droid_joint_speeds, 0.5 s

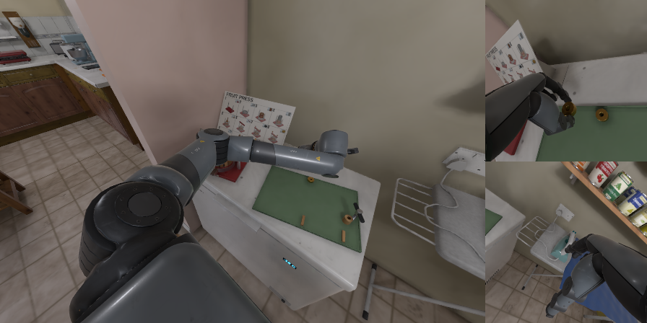R joints 6 76 32 124 79 -97 28, 467 -414 364, 0 0 -100, 100 0 0, 96, tips 17 -13 122, 29 106 123, 6 107 125, -18 107 121. L joints 61 45 -66 94 39 -97 109, 654 177 110, 1 -1 -100, -64 -77 0, 10, tips 15 -31 123, 26 -70 125, 6 -45 64, -13 -42 57. Torso joints 683. Base. Head 42 43. Camera 112 55 593, 54 48 -69, 67 -75 0

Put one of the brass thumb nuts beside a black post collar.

[0.01, 0.01, 0.00, -0.01, 0.01, 0.00, 0.00, 0.00, 0.000, 0.000, 0.000, 0.000, 0.000, 0.000, 0.000, 0.000, 0.000, 0.000, 0.000, 0.000, -0.15, 0.54, 0.30, 0.48, 0.27, -0.36, 0.26, 1.00, 0.002, -0.001, 0.000, 0.000, 0.000, 0.000, 0.000, 0.000, -0.002, 0.000, -0.003, -0.002, -0.003, 0.000, 0.000, 0.000, 0.00, 0.00]
